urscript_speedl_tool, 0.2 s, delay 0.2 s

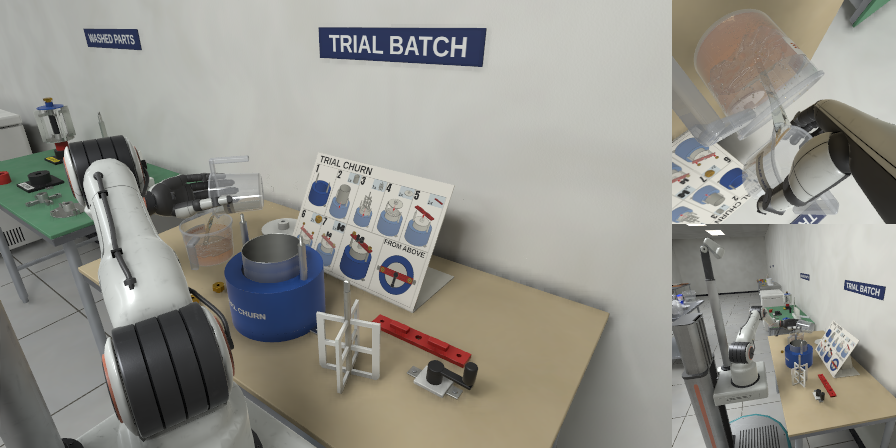R -306 465 1126, 99 -8 12, -9 32 94, 104, tips 22 1 179, 30 125 178, 6 129 179, -18 123 173, -39 124 155. Base. Camera 641, -1 44 90, 100 3 0

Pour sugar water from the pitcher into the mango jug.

speedl(in_tool([-0.028, -0.011, -0.009, 0.10, -0.31, -0.02]), a=5)
rq_move(89)
set_thumb([0.000, 0.000, 0.000])
set_index([0.000, 0.000, 0.000])
set_middle([0.000, 0.000, 0.000])
set_ring([0.000, 0.000, 0.000])
set_little([0.000, 0.000, 0.000])
set_base([0.000, 0.000, 0.00])
